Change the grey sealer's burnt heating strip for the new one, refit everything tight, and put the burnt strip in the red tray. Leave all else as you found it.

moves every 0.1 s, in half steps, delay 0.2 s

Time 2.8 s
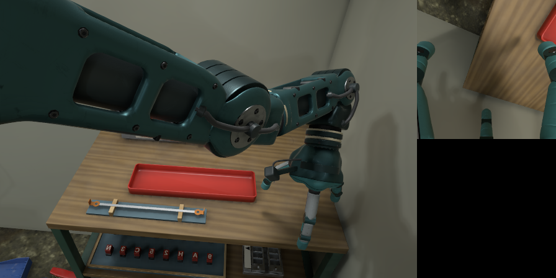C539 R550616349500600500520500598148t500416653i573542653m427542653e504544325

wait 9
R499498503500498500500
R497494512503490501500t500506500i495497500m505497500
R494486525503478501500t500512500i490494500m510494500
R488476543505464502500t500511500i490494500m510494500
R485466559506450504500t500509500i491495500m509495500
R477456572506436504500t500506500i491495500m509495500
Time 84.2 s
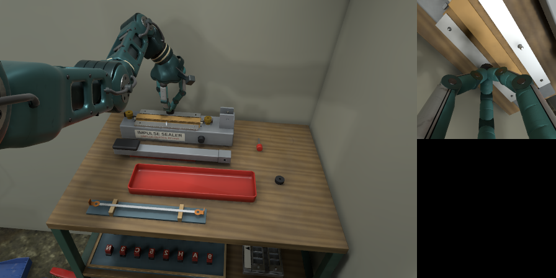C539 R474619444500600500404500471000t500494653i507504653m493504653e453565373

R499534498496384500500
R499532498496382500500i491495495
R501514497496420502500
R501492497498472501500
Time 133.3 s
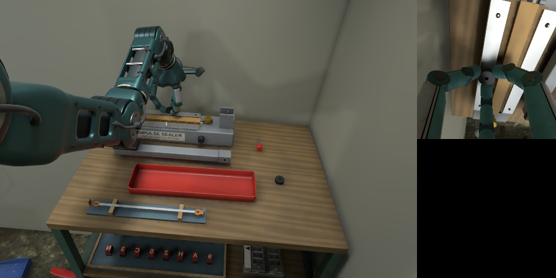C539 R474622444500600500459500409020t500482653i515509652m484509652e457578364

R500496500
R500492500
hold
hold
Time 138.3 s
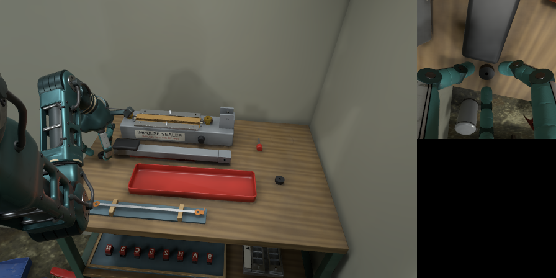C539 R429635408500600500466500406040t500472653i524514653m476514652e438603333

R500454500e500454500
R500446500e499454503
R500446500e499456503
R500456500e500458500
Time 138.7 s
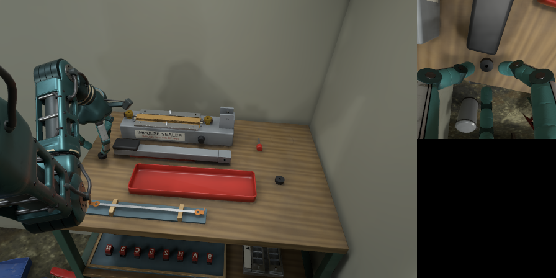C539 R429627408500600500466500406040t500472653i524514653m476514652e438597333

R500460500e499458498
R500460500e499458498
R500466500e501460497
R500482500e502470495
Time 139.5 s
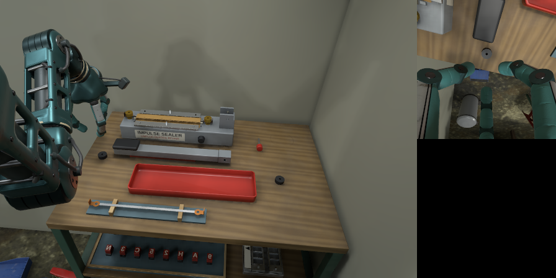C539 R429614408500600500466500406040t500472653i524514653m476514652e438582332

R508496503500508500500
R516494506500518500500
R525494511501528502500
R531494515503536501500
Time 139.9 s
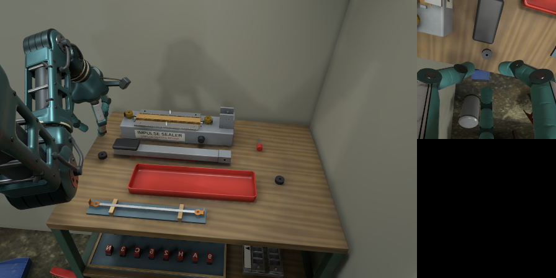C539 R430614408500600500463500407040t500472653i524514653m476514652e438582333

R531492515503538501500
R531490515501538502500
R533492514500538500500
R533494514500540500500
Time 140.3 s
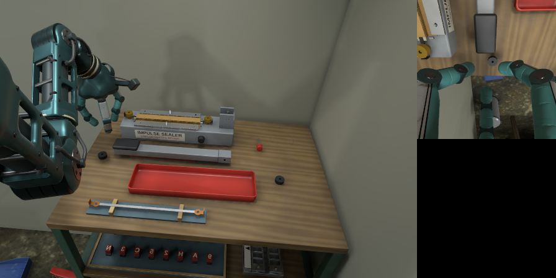C539 R436612411499600502441500419040t500472653i524514653m476514652e439580336

R533496514500540500500
R531494515501538502500
R533494514503538501500
R533496514503538501500
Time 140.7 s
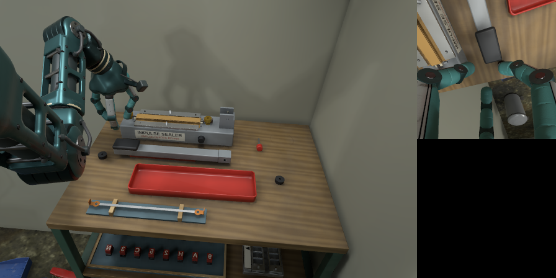C539 R443611414498600502420500440040t500472653i524514653m476514652e440578341

R534498513500538500500
R534498513500538500500
R533500514501538502500
R533500514501540502500
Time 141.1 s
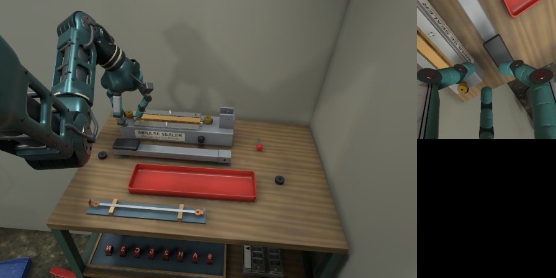C539 R450610417498600504407500464040t500472653i524514653m476514652e441575346

R534500511500540500500
R534500511502538499500
R535502510503538501500
R534502511501538502500
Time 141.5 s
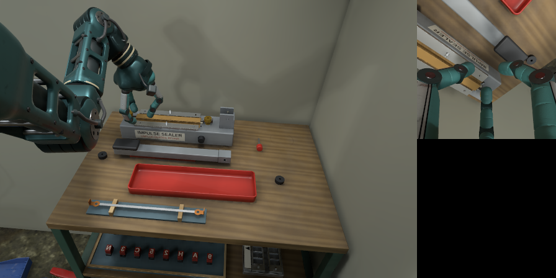C539 R457611419499600504400499492040t500472653i524514653m476514652e444571351

R534502513501538502500
R534504511501538502500
R535506510501538502500
R535506510500538500500
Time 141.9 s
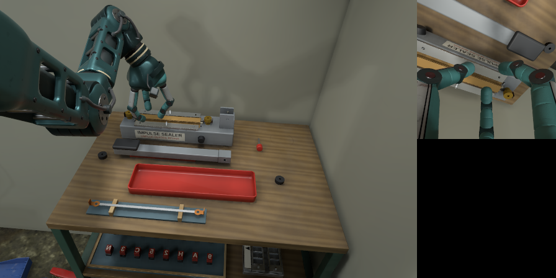C539 R464611422499600506402498520040t500472653i524514653m476514652e447566356

R535504509500538500500
R530504508501534502500
R523504507501526502500
R516502506502518499500
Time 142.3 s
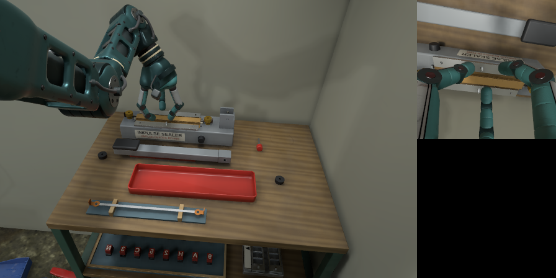C539 R471612424500600506411497546040t500472653i524514653m476514652e451560362

R508502503500510500500
R503500501
R500500500500500500500
hold
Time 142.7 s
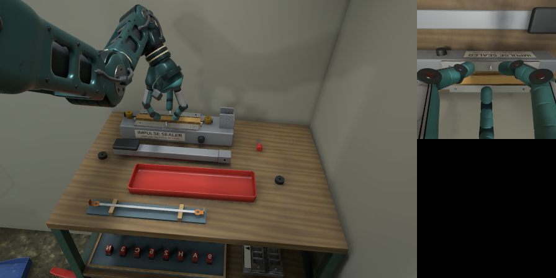C539 R474613425500600507417496556040t500472653i524514653m476514652e453557365

Rt500502501i498499501m499500500
hold
Rt500502501
Rt500502501i498499501
Rt500502500
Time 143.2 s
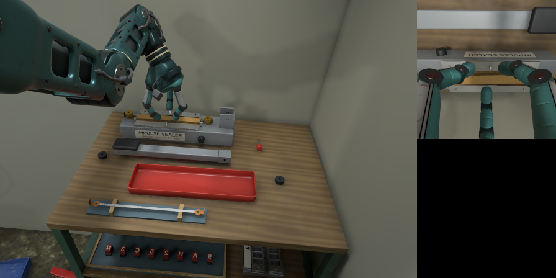C539 R474613425500600507417496556038t500473653i524514654m475514652e453556365

Rt500502500i498499500
Rt500502500i498499500
Rt500502500
Rt500502500i498499500
Rt500502500
Rt500502500i498499500
Rt500502500
Rt500502500i498499500
R500502500t500509499i494497500
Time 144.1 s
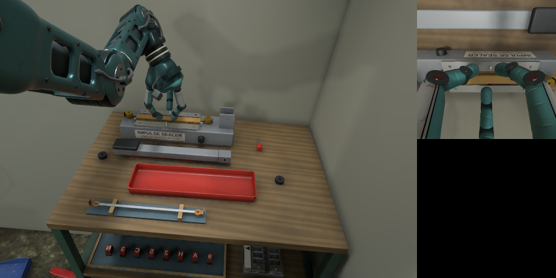C539 R474613425500600507417497556031t500479654i519511654m475515653e453556365

R500516500t500509499
R501530497t500508499i494496499
R501540497i494496498
R499542498
R500534500
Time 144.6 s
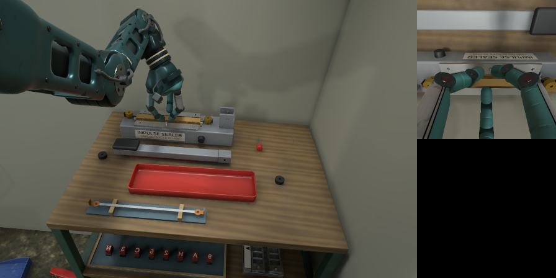C539 R474616425500600507417497556021t500488653i514508654m475515653e453557365

R500524500
R501512502
hold
Rm498501501
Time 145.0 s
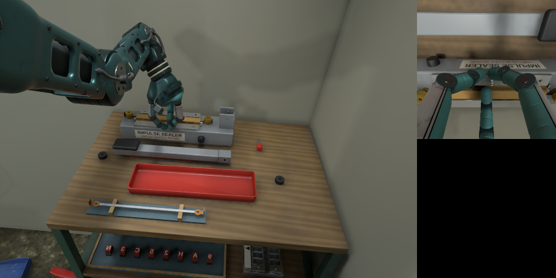C539 R474623424500600507417497556017t500490653i509505653m475514652e454556365

Rm497502501
Rm496502502
Rm495503502
Rt500506500i495497500m504498501
Rm504497500
Rm505497500
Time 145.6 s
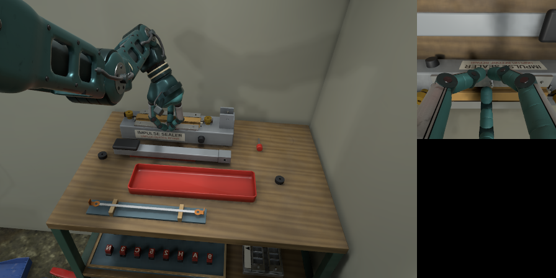C539 R474624424501600507417496556016t500490653i509505653m476514653e454556365

Rm506497499
R499502498m506497499
Rt500504498m502499499
Rt500510495i489494493m509495496
Rt500515491i481489487m517490491
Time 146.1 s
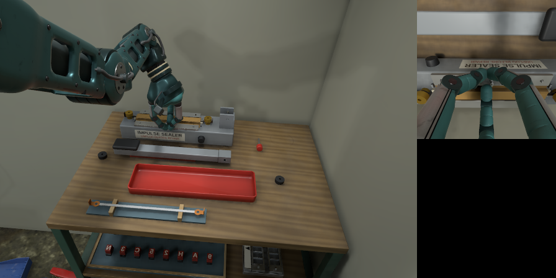C539 R474623425501600507417496556010t500493654i507504654m479512653e454556365

Rt500519489i476486483m522487488
hold
Ri477487483
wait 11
R500498500
R500492500
R500482500
R500474500
R499466498
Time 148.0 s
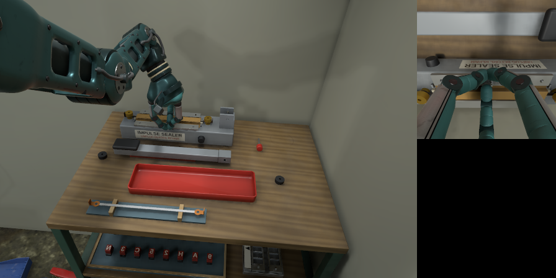C539 R474623425500600507417496556008t500495653i506504654m479512653e454556365

R503462497
R516468491
R532478483
R554494469
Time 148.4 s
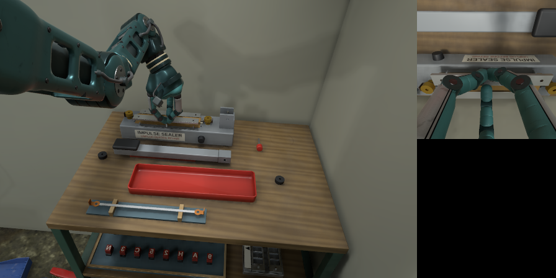C539 R474616424500600507417496556008t500495653i506504654m479512653e454557364

R574508456
R585514444
R587516439
R585518435
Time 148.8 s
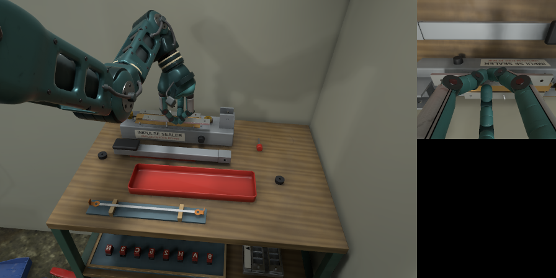C539 R485615418500600507417496556008t500495653i506504654m479512653e458562359

R581518433
R579518427
R575518422
R571518420
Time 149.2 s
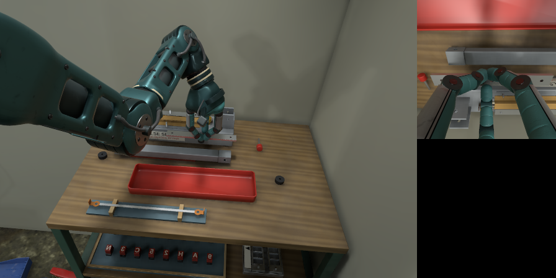C539 R502618405500600507417496556008t500495653i506504654m479512653e466570349

R566518418
R562518413
R556518411
R553518408
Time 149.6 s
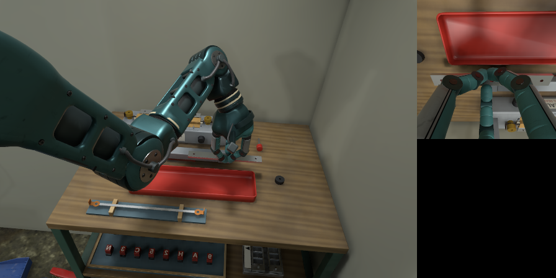C539 R517622388500600507417496556008t500495653i506504654m479512653e470576337

R548520406
R544522403
R536526405
R527534420
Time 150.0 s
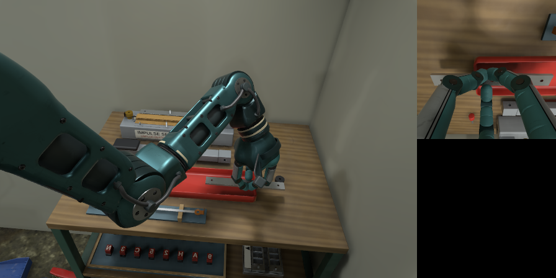C539 R529626369500600507417496556008t500495653i506504654m479512653e472581325

R519540439
R510540465
R504534485
R501520497
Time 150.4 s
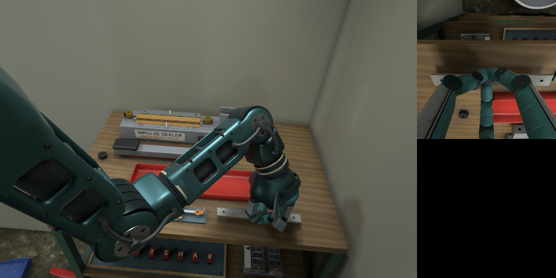C539 R535633351500600507417496556008t500495653i506504654m479512653e470585316

hold
hold
Rt500501497i495497496m502499498
Rt500495500i503502500m495503500
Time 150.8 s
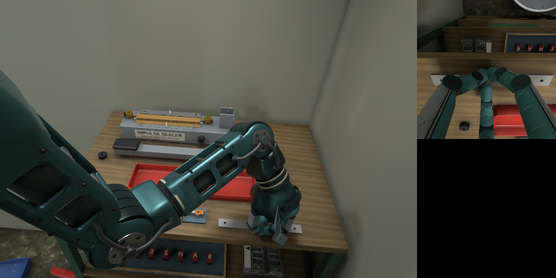C539 R535638349500600507417496556008t500495653i506504654m479512653e469585314

Rt500495500m496502499
Ri502501499m495503499
Rm496502500
hold
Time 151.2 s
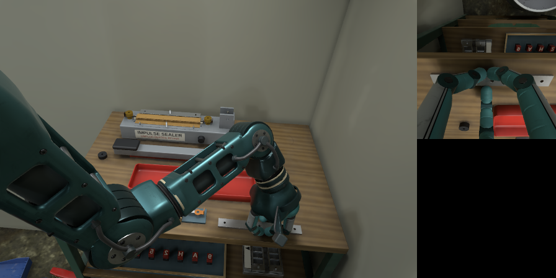C539 R535638349500600507417496556015t500490653i509505653m476514652e469585314

hold
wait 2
R499476503t500489500i509505500m509495500
R498452510500498500500t500484500i514508500m504498500
R490440531500492500500t500484500i514508501m501499500
